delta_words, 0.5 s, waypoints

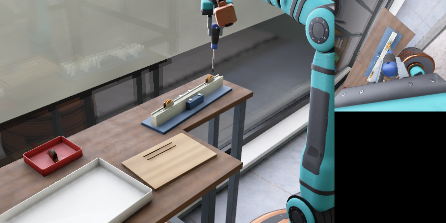R 175 549 1540, -1 100 -1, 100 1 4, 31. Camera 817, -1 50 86, 100 1 0

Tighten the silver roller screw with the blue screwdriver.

R right 7 down 19 away 20 ccw 9 close 10
